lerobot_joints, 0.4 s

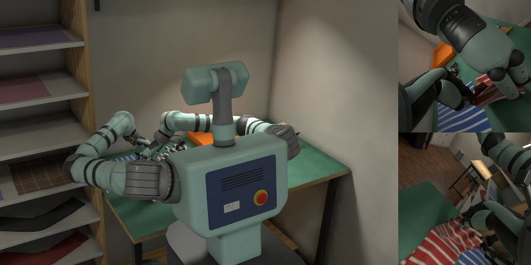R joints 79 33 -60 95 106 -74 2, 470 56 134, 0 0 -100, 0 100 0, 0, tips 13 46 103, 18 56 105, 4 56 104. L joints 75 41 -51 86 109 -85 1, 550 54 133, -2 11 -99, -22 97 11, 0, tips 12 -24 104, 18 -35 103, 4 -35 103. Torso joints 196. Base. Camera -885 624 1013, 78 -44 -44, -48 -87 2
{"right_j1.pos": 78.6, "right_j2.pos": 33.2, "right_j3.pos": -59.5, "right_j4.pos": 95.1, "right_j5.pos": 106.0, "right_j6.pos": -74.1, "right_j7.pos": 2.4, "right_grip.pos": 0, "right_thumb_x.pos": 12.7, "right_thumb_y.pos": 46.3, "right_thumb_z.pos": 102.6, "right_index_x.pos": 17.9, "right_index_y.pos": 56.4, "right_index_z.pos": 105.1, "right_middle_x.pos": 3.8, "right_middle_y.pos": 56.5, "right_middle_z.pos": 104.4, "left_j1.pos": 74.7, "left_j2.pos": 40.6, "left_j3.pos": -51.4, "left_j4.pos": 86.2, "left_j5.pos": 109.3, "left_j6.pos": -84.9, "left_j7.pos": 1.2, "left_grip.pos": 0, "left_thumb_x.pos": 12.5, "left_thumb_y.pos": -24.4, "left_thumb_z.pos": 104.3, "left_index_x.pos": 17.8, "left_index_y.pos": -35.2, "left_index_z.pos": 103.0, "left_middle_x.pos": 4.1, "left_middle_y.pos": -34.8, "left_middle_z.pos": 103.5, "t1.pos": 195.9, "forward.pos": 0.0, "left.pos": 0.0, "turn_left.pos": 0.0}

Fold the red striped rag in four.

{"right_j1.pos": 77.8, "right_j2.pos": 33.6, "right_j3.pos": -59.3, "right_j4.pos": 95.5, "right_j5.pos": 105.8, "right_j6.pos": -73.7, "right_j7.pos": 1.8, "right_grip.pos": 0, "right_thumb_x.pos": 14.7, "right_thumb_y.pos": 57.5, "right_thumb_z.pos": 96.8, "right_index_x.pos": 16.9, "right_index_y.pos": 46.4, "right_index_z.pos": 102.0, "right_middle_x.pos": 3.9, "right_middle_y.pos": 53.4, "right_middle_z.pos": 103.3, "left_j1.pos": 74.5, "left_j2.pos": 40.3, "left_j3.pos": -51.5, "left_j4.pos": 86.2, "left_j5.pos": 108.8, "left_j6.pos": -84.6, "left_j7.pos": 1.2, "left_grip.pos": 0, "left_thumb_x.pos": 14.5, "left_thumb_y.pos": -39.6, "left_thumb_z.pos": 99.7, "left_index_x.pos": 15.8, "left_index_y.pos": -27.8, "left_index_z.pos": 99.6, "left_middle_x.pos": 4.3, "left_middle_y.pos": -32.5, "left_middle_z.pos": 102.3, "t1.pos": 195.9, "forward.pos": 0.0, "left.pos": -0.1, "turn_left.pos": 0.0}
